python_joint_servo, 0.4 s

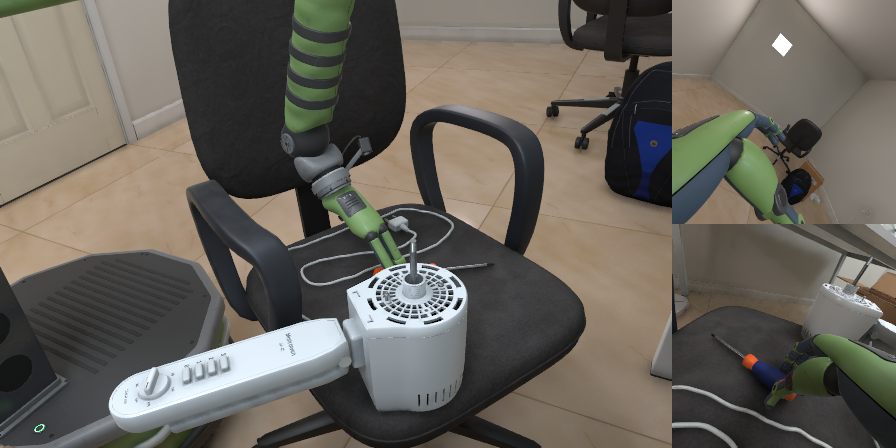R joints 72 84 4 93 36 -60 23, 221 -633 451, 17 -14 -97, -58 -81 2, 42, tips 26 32 147, 23 93 144, 6 87 144. L joints -21 51 0 139 -4 -83 56, 533 -87 1014, 38 -88 -27, -92 -36 -12, 118, tips 15 27 141, 23 -110 144, 6 -110 144. Torso joints 525. Camera -432 -980 987, 72 47 -52, 50 -86 -10
right.servo_j([1.249, 1.473, 0.073, 1.630, 0.627, -1.041, 0.397])
right.gripper.move(0.042)
right.move_thumb(0.026, 0.032, 0.147)
right.move_index(0.023, 0.093, 0.144)
right.move_middle(0.006, 0.087, 0.144)
left.servo_j([-0.361, 0.899, 0.005, 2.427, -0.074, -1.446, 0.973])
left.gripper.move(0.118)
left.move_thumb(0.015, 0.027, 0.141)
left.move_index(0.023, -0.110, 0.144)
left.move_middle(0.006, -0.110, 0.144)
torso.move(0.525)

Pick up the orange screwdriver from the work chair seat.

right.gripper.move(0.008)
right.move_thumb(0.030, 0.083, 0.133)
right.move_index(0.023, 0.066, 0.142)
right.move_middle(0.006, 0.062, 0.142)
